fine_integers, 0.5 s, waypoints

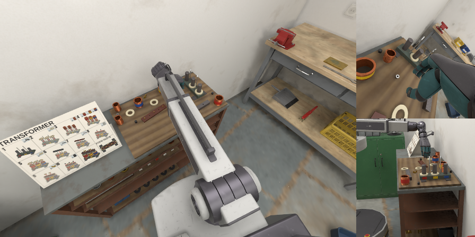R 714 -62 140, 0 0 -100, 37 -93 0, 42, tips 15 18 122, 21 76 123, 4 76 123, -12 77 119, -28 79 107. Base. Camera 22 149 837, 54 -18 -82, -32 -95 0
71376,-6184,14015,-30821,-5874,-21,4242,1502,1835,12237,2099,7576,12305,365,7579,12323,-1232,7666,11905,-2796,7860,10707,0,0,0

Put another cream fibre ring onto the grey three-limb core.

68009,-4324,11712,-30816,-6015,-57,6027,1499,829,12238,2101,8687,12306,363,8696,12326,-1234,8675,11905,-2748,8732,10494,19,20,3
